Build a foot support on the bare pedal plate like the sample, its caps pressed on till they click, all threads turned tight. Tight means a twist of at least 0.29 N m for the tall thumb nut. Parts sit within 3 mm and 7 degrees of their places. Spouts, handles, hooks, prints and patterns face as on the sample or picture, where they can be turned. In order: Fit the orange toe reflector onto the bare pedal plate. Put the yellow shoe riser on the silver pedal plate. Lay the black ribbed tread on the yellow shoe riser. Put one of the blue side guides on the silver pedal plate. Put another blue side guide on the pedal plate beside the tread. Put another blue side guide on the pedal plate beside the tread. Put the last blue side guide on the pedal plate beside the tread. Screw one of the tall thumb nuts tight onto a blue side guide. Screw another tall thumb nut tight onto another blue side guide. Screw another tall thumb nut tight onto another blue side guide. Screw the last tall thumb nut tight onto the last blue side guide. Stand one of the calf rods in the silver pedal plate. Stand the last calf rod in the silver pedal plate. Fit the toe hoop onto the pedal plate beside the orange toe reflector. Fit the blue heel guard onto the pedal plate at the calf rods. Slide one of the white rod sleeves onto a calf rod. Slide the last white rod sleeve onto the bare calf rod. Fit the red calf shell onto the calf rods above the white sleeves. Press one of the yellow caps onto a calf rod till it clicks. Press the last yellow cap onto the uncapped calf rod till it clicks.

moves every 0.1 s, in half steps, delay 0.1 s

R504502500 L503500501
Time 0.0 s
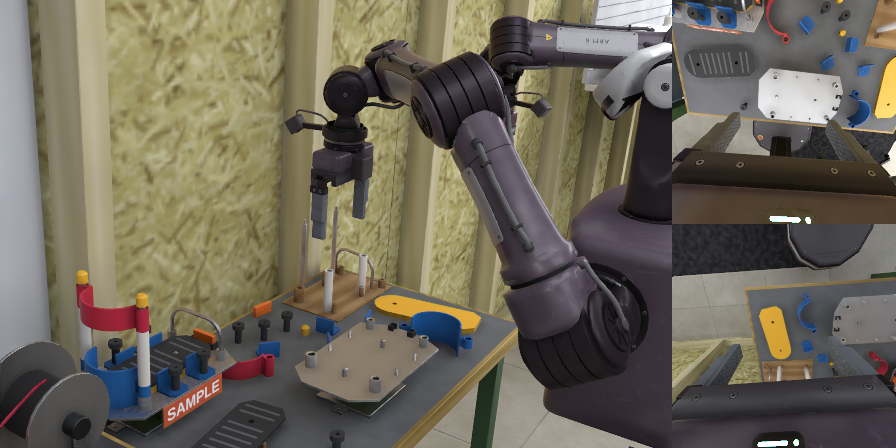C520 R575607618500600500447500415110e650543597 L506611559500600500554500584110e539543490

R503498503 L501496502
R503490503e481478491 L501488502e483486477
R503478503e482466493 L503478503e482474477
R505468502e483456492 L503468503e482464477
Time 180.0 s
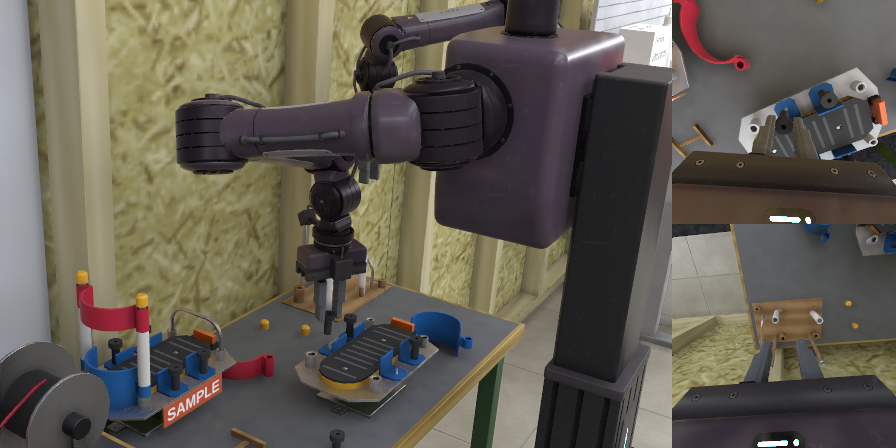C520 R523621657500600500445500416031e598533665 L504657570500600500589500546021e465564516

L504512500
hold
hold
L504508500
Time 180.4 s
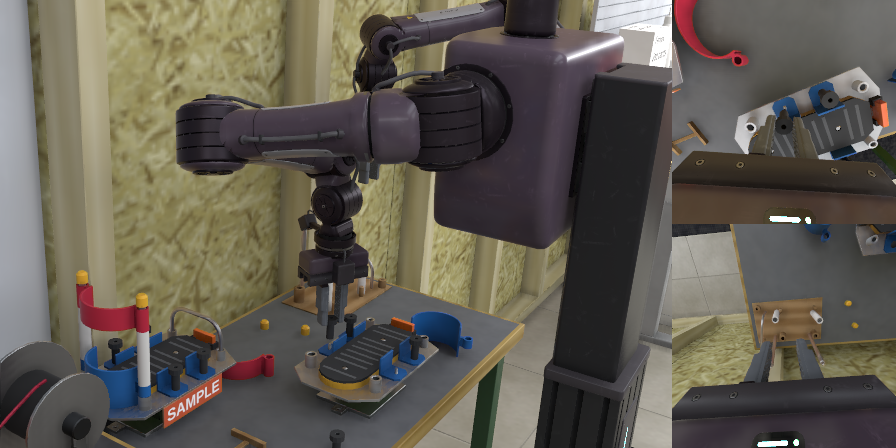C520 R523621657500600500445500416031e598533665 L505659570500600500588500547021e465565516

L505516502
L505516502
L505514502
L505512502
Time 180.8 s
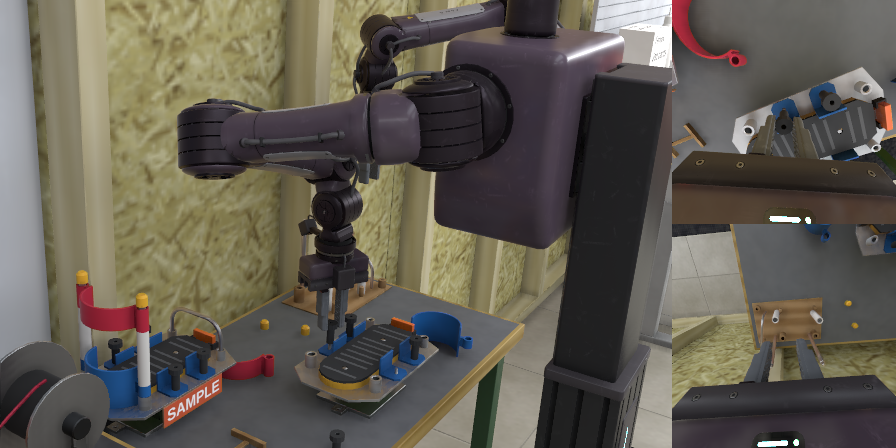C520 R523621657500600500445500416031e598533665 L505661570500600500588500547021e466566517

L503512501
hold
hold
hold
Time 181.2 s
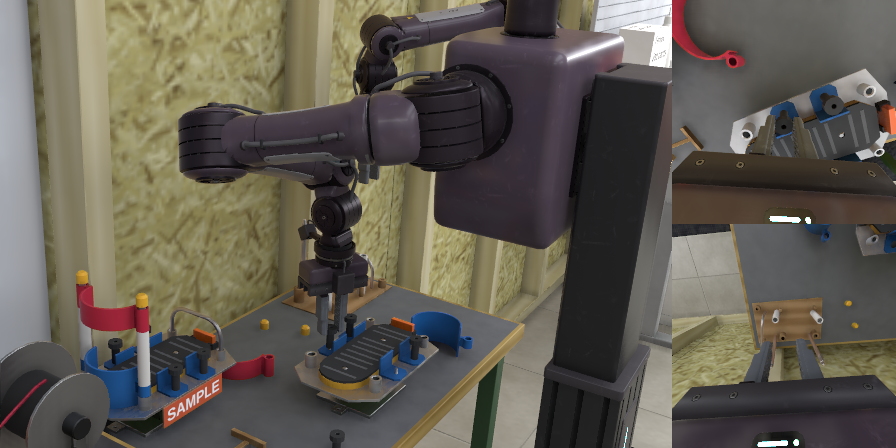C520 R523621657500600500445500416031e598533665 L505663570500600500588500547022e466567517

hold
L504502498
L504504498
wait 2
L504504498499546503500
L504504498499594503500e497478503
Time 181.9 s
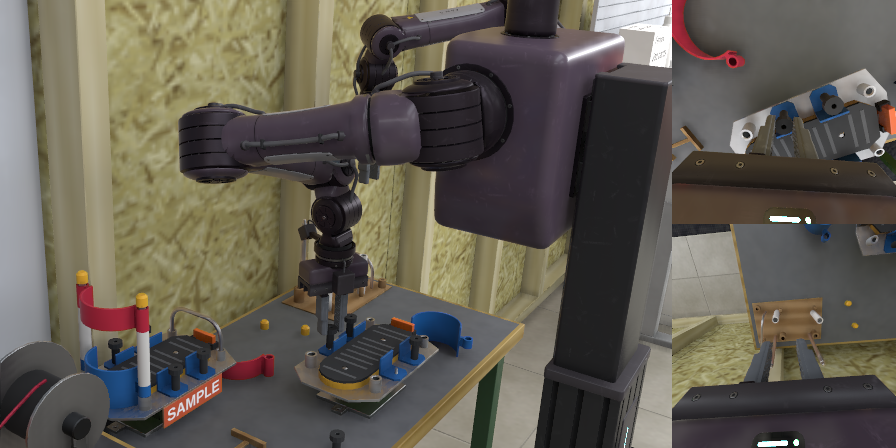C520 R523621657500600500445500416031e598533665 L505663570500600500590500543021e466567517

L504504498498612501500
L504504498498612501500
L504504498501612502500e497470503
L504504498501614502500
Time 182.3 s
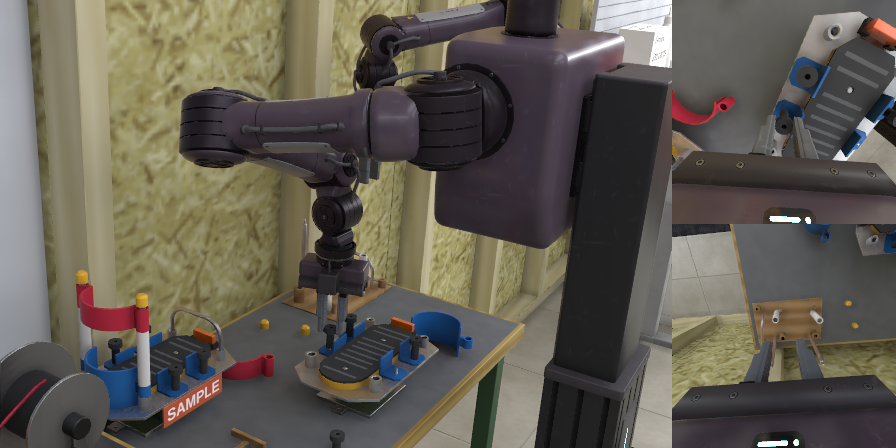C520 R523621657500600500445500416031e598533665 L505663570500600500593500463021e466563519

L504504498498614501500
L504504498500614500500e500470504
L504504498500614500500
L502504499501614502500
